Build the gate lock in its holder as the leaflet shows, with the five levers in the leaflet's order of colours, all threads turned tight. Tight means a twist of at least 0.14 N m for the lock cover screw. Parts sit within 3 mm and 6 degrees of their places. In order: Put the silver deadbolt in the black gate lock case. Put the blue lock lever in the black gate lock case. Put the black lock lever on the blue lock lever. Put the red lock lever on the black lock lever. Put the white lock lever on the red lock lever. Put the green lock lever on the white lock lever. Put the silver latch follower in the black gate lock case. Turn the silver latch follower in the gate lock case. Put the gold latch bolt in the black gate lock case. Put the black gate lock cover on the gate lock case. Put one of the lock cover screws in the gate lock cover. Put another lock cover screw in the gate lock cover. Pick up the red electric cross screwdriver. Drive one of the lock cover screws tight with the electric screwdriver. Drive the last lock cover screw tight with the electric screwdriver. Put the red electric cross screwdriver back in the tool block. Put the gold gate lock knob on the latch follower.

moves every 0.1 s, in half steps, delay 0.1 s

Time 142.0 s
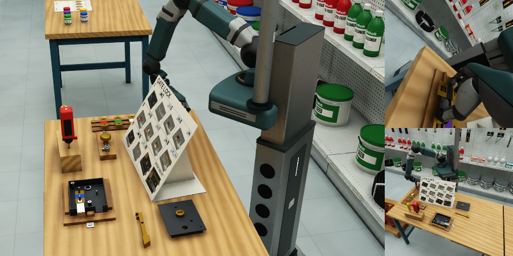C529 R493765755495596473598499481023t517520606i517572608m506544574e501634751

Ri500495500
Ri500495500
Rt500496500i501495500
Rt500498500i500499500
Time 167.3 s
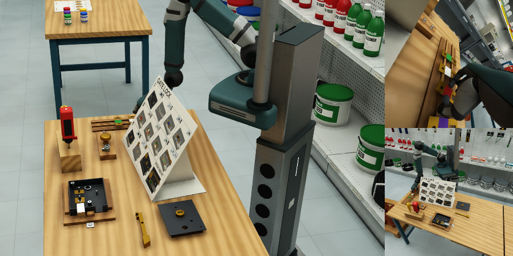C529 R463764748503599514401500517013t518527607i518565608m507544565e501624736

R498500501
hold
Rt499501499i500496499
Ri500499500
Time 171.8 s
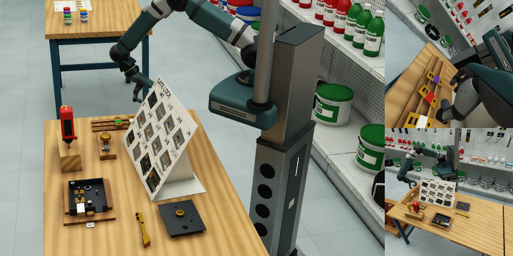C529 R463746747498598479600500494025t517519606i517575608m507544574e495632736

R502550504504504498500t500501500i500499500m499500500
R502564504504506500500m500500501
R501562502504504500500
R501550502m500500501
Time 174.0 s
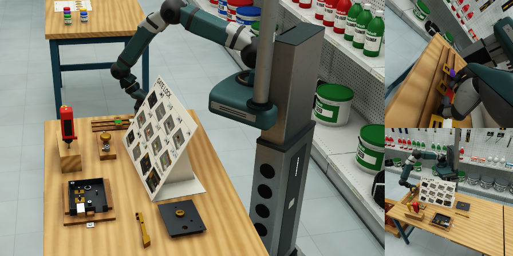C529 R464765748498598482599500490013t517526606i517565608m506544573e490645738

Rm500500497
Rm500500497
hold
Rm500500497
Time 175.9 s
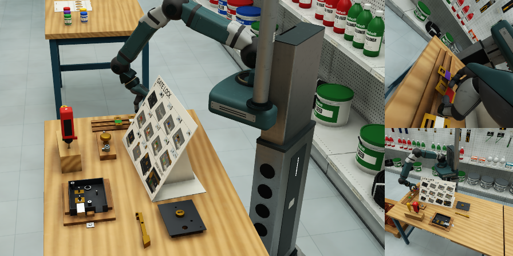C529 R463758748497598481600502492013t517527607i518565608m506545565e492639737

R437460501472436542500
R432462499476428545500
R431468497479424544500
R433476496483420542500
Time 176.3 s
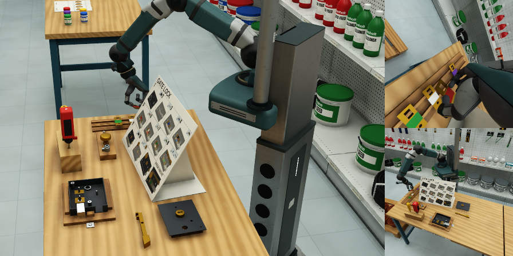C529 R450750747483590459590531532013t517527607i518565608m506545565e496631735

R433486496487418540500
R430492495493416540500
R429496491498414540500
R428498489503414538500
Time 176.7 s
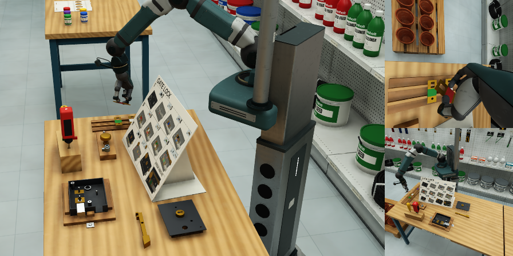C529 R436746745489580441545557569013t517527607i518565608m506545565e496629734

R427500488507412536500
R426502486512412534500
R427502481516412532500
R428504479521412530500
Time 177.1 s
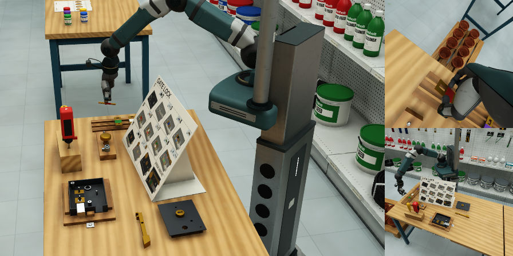C529 R421746743507582443479557579013t517527607i518565608m506545565e494632732

R428512479526412530500
R426518475530412530500
R427528472535412531500
R428536470539416529500
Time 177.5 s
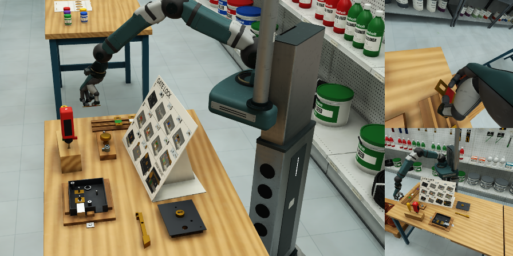C529 R406748739518593468423534554013t517527607i518565608m506545565e490637728

R430544469542420528500
R435548469544424527500
R451546473535442522500
R470540480523464514500
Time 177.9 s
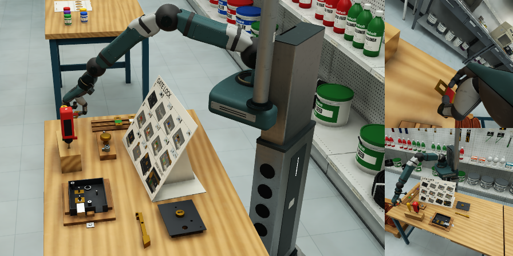C529 R391757735507600506400507505013t517527607i518565608m506545565e485648724

R485532491512484508500
R497524497
hold
hold
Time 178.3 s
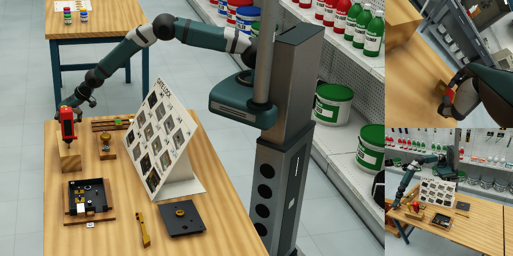C529 R386764733498598518401500489013t517527607i518565608m506545565e483655722

R499500498
hold
R500502500500500500500
R500508500
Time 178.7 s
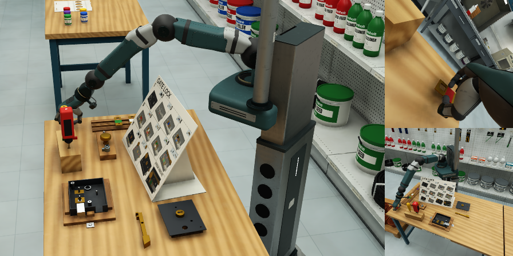C529 R386764733498598518401500489013t517527607i518565608m506545565e483656722

R500516500
R500520500
R500518500
hold
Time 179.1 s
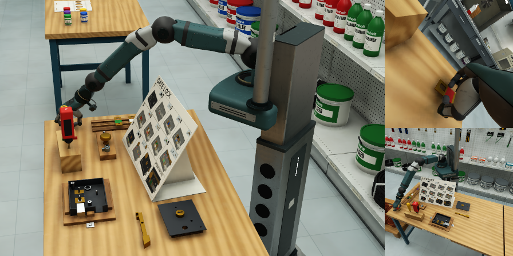C529 R386767733498598518401500489013t517527607i518565608m506545565e482658722

R500502500
hold
hold
R501500502491512499500
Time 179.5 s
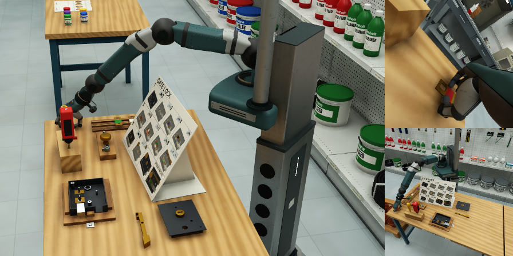C529 R386768733498598518401500489013t517527607i518565608m506545565e482659722

R501502502480526500500
R502502504470542502500
R503502503463552505500
R503502503458556509500
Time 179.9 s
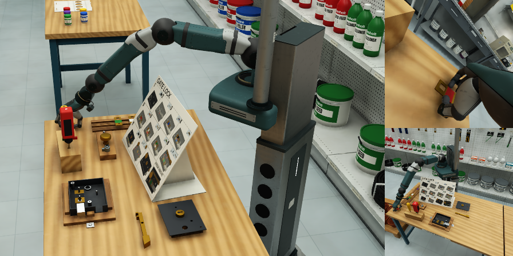C529 R386769732500600505400500507013t517527607i518565608m506545565e482659723

R501502502460556513500
R501502502466546512500
R503502501476532510500
R503502501487518505500
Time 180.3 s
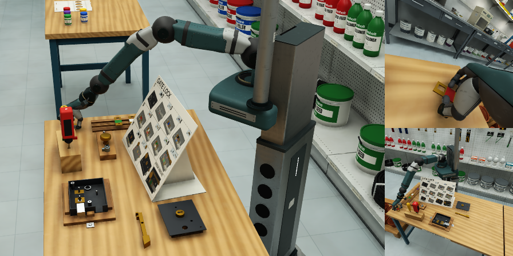C529 R386769732489597478410500544013t517527607i518565608m506545565e483658724

hold
hold
R500498500
R500494500
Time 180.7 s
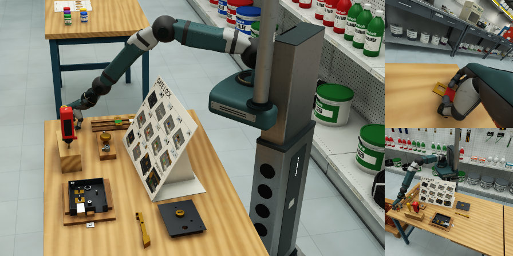C529 R386769731485595474414500551013t518527607i518565608m506545565e483657724

R500490500
R500488500
R500488500
R500490500
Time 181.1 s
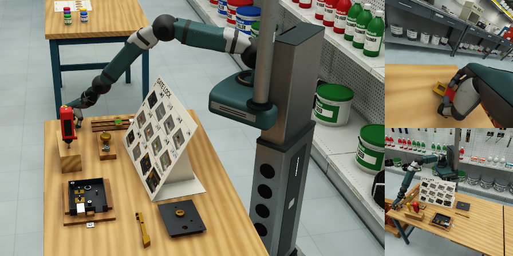C529 R386767732485595474414500551013t518527607i518565608m506545565e483656724

hold
hold
hold
R499482498
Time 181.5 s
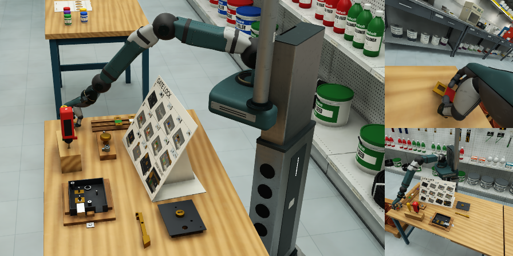C529 R386766732485595474414500551013t518527607i518565608m506545565e483655724

R499460494
R498430479500496500500
R497404462500494500500
R497388451500492500500
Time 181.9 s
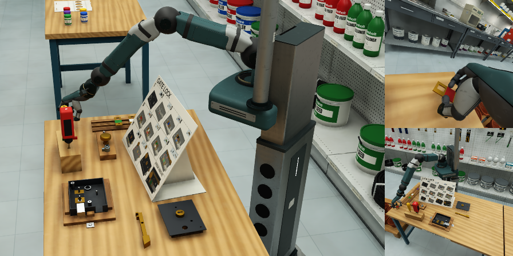C529 R386755728485595474413500550013t518527607i518565608m506545565e485649723

R497384447500492500500
R497382442500492500500
R497382442500492500500
R499382442500490500500
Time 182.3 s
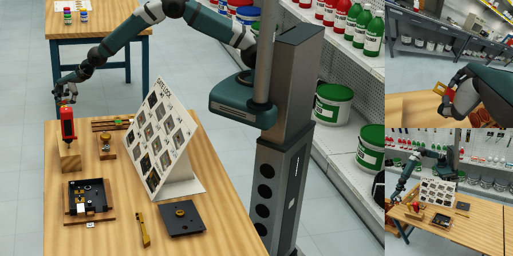C529 R385730717486595473410499544013t518527607i518565608m506545565e491633718

R500384444500490500500
R500388435500490500500
R502394423500488500500
R507412405500486500500
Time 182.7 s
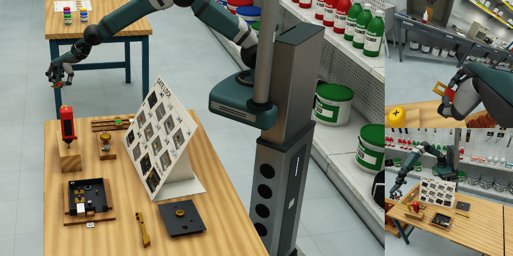C529 R385706704488595472407499538013t518527607i518565608m506545565e499621712

R511432389500484500500
R515452378500482500500
R519468372500480500500t500503497i500496499
R525484370500480500500
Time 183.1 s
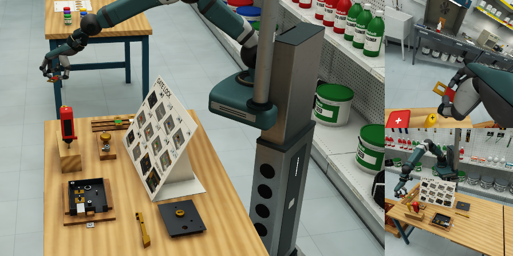C529 R388693681491595470403499525013t518527607i518565608m506545565e504615705

R531494369498480501500
R536504371498480501500
R542516373498480501500
R544532379500480500500
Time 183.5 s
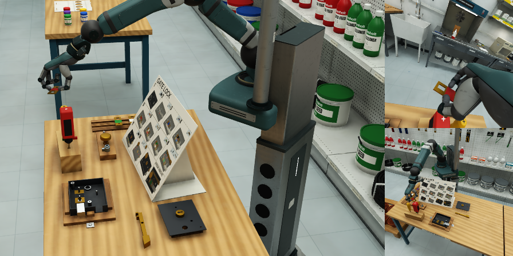C529 R395692654495595469401499511012t518528606i517566609m506545565e506614696

R546546385500482500500
R546564398498484501500
R544578409498486501500
R541596422500486500500
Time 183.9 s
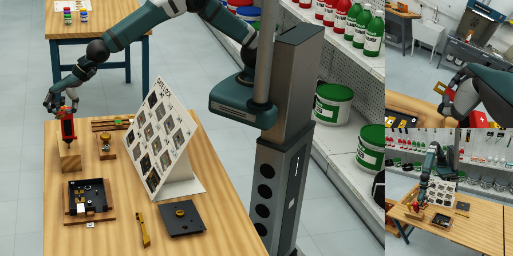C529 R404704632499595468400498498012t518528606i517566609m506545565e507617686

R534606433500488500500
R533610440498490501500
R535610444498490501500t499501499i501494497
R537610445500490500500
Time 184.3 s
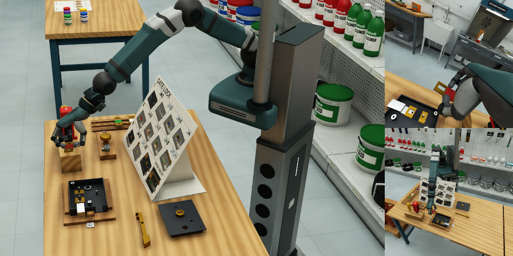C529 R412726618502595468401498489012t518528606i517566609m506545565e503627678

R536606448500490500500
R527586460498494501500
R516564476498496501500
R509540490
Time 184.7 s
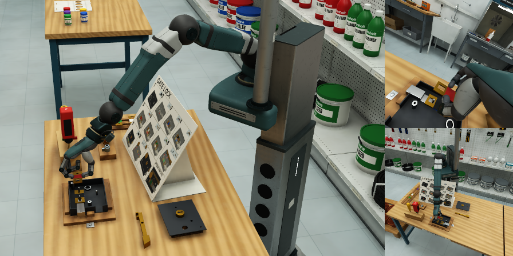C529 R418747608504595468401498483013t518527606i517565609m506545565e500639670

R503522497
R502510499
hold
hold
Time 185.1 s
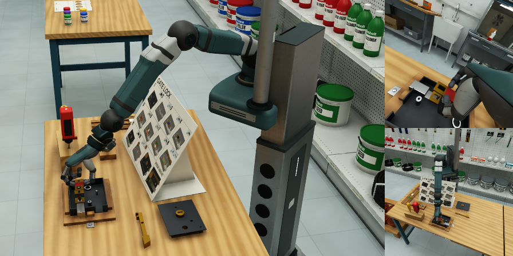C529 R419752607504595468402498482013t518527606i517565609m506545565e499644668

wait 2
R501508502494500511500
R501518502487500521500
R501524502487500521500
R501522502491500515500
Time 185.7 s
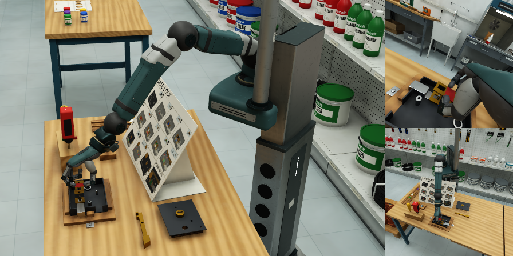C529 R418753607497593464402490482013t518527606i517565609m506545565e498644668

R501516502
R501506502499500503500
hold
R500502500
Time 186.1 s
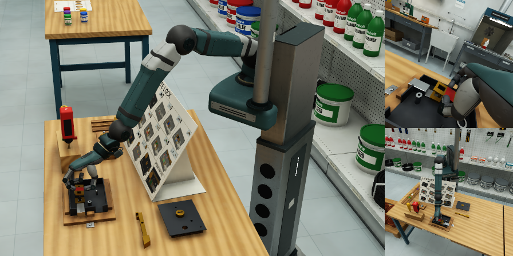C529 R418757607491591460403483483013t518527606i517565609m506545565e497647667

hold
R499502498
R499502498
R502502499
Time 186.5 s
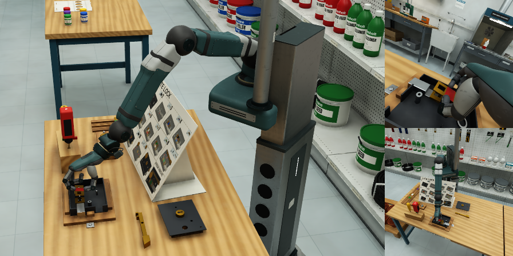C529 R418757607491591460403483483013t518527606i517565609m506545565e497648667

hold
R501502502
R499506503
R499510503t498502499i501494497
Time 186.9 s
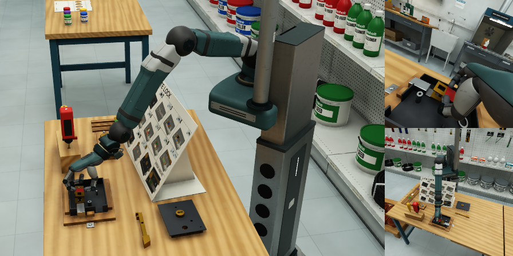C529 R418758607491591460403483483013t518527606i517565609m506545565e497648667

R501512502
R501510502
R500506500
hold
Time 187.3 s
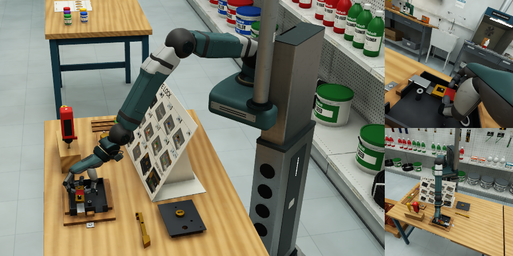C529 R418760607491591460403483483013t517527607i517565608m506545565e497650667

hold
hold
R503500501t500501499i501497499
Rt501500500i500499500
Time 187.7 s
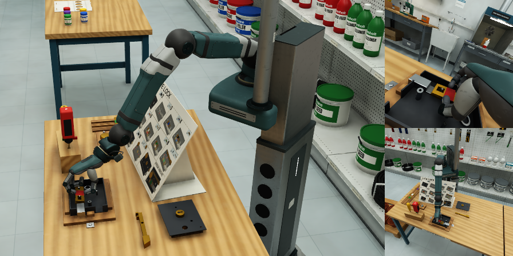C529 R418760607491591460403483483013t517527607i517565608m506545565e497650667

Rt500498500i500502500
Rt499496500i499504500
Rt499496500i499505500
Rt500498500m500499504
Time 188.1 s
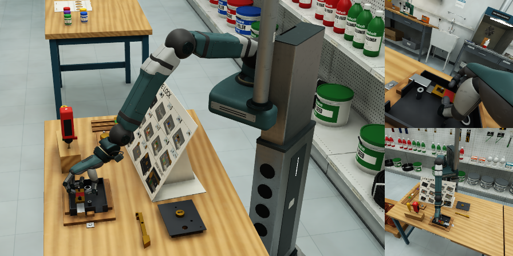C529 R418760607491591460403483483017t516525607i517568608m506545565e497650667

Ri500501499m500500506
Rm500500506
Rm500500505
Rm500499504
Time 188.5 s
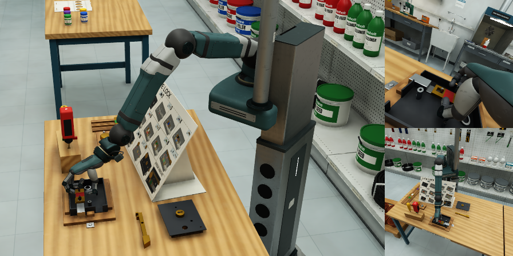C529 R418760607491591460403483483019t516523607i517570608m506544571e497650667

hold
hold
R500484500t500495500i500505500
R505466502
R526446515
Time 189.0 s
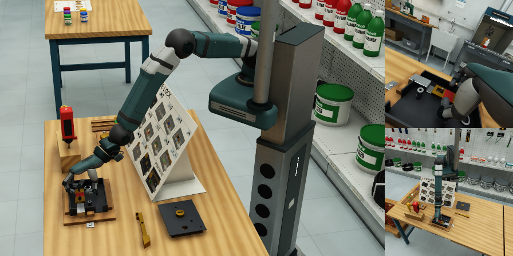C529 R418759607491591460403483483019t516523607i517570608m506543574e497649667

R550430526
R573424538500498500500
R585424546
R589424551
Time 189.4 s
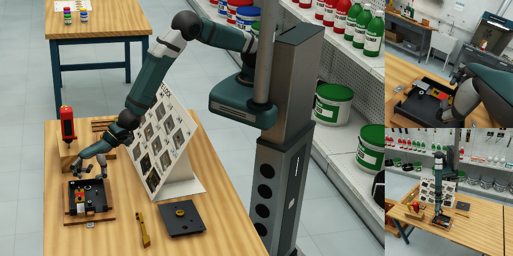C529 R428746612491591460403482482025t517519607i517574608m506543574e503633670

R585426557500502496500
R563440577496518480500
R536458600491536465500
R500484613489554453500
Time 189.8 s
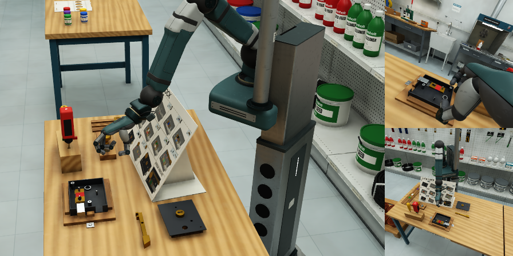C529 R444731626494591459402487487025t517519607i517574608m506543574e514613679

R474504618487566445500
R462516620487574445500
R463518622488576446500
R469518626489580448500
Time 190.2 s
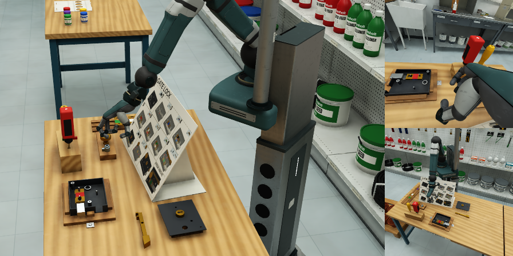C529 R442730649506586450408524531025t517519607i517574608m506543574e515608690

R474518628491582449500
R481520628492582451500
R486520626496584454500
R492518625498584455500
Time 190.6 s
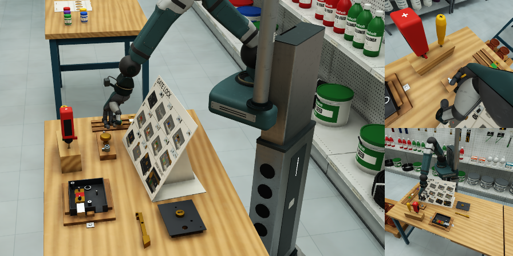C529 R437734673503580440454554570025t517519607i517574608m506543574e509611699

R499520624500584454500
R504520620503584455500
R508520616507584456500
R516518613509582455500
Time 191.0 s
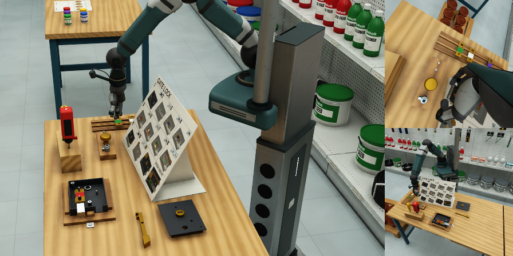C529 R436738699492581441520559578025t517519607i517574608m506543574e502617709

R520518609513582453500
R525520605515580454500
R528522601519578453500
R531520593520572455500
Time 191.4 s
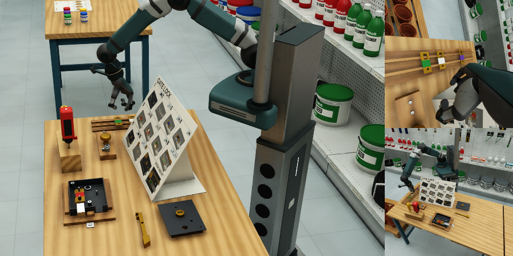C529 R441742723489588455577536552025t517519607i517574608m506543574e494627721

R531518582519562457500
R526512561516546467500
R516508537510528478500
R508504514507514491500
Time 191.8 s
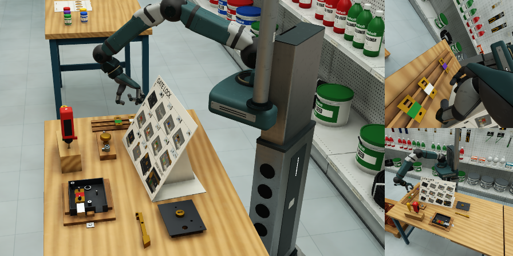C529 R447746742500595470599505514025t517519607i517574608m506543574e489641732

hold
R499500498500500500500
hold
hold
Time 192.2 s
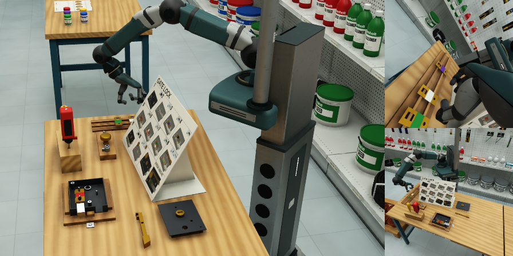C529 R448746744502596473600500508025t517519607i517574608m506543574e489643733

R502512499t500501500i500499500
R502528499t500503499i500497499m500500499
R500550500t500501500i499500500m500500501
R501564502
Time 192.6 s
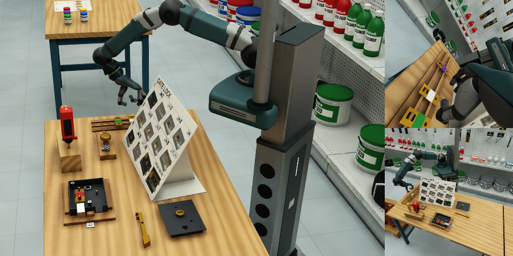C529 R449749744502596472600500508024t517519607i517574607m506543574e488645733

R501562502i500501500m500500501
R502550499
R500534500
R500524500
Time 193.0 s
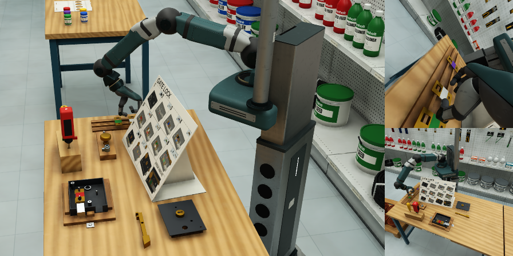C529 R449761744502596472600500508024t517520607i517574607m506543575e486654734

R500514500
R500504500
hold
hold
Rt500505500i500496501
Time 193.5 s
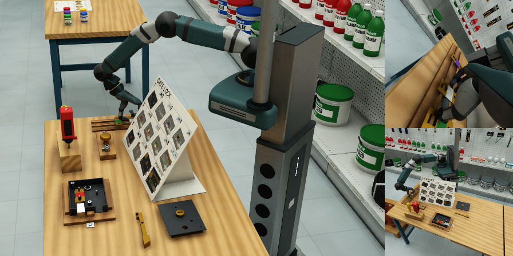C529 R449765744502596472600500508024t517520607i517574607m506543575e485656734

hold
Ri500495500
Rt501503500i501495500
Ri501495500
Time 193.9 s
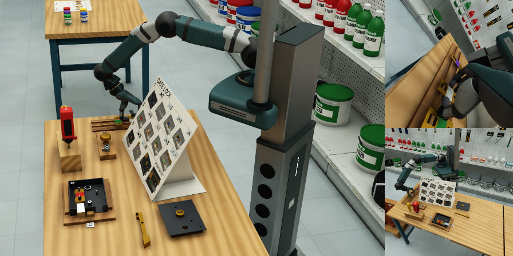C529 R449765744502596472600500508017t517524607i517569608m506543575e485656734

Rt500497500i501495500
Ri500495500
Rt500500499i500499499m500500499
Rt500505498i500497498m500500497
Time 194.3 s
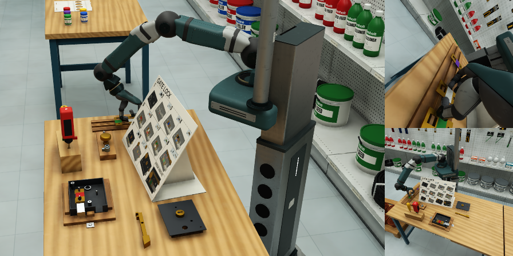C529 R449765744502596472600500508016t517523607i518564608m506543575e485656734

hold
Rt500504499m500500497
Rm500500497
Rm500500497
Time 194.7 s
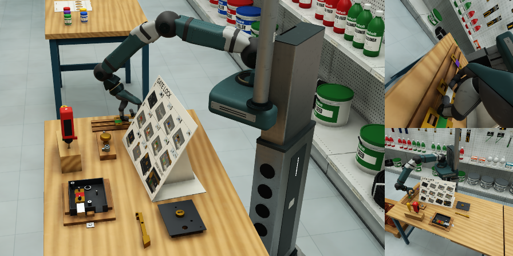C529 R449765744502596472600500508013t517526606i517565608m506543571e485656734

Rm500500497
hold
R500498500m500500497
R500496500
R500492500
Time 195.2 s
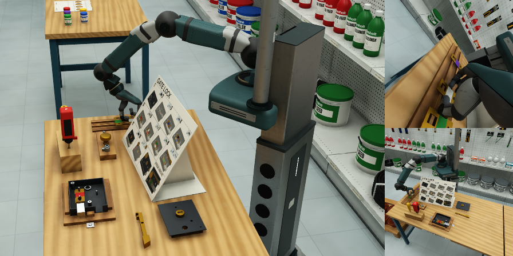C529 R449765744502596472600500508013t517526606i517566608m506543568e485656734

R500488500i501495498m500501498
R500488500
R502490499
R502494499
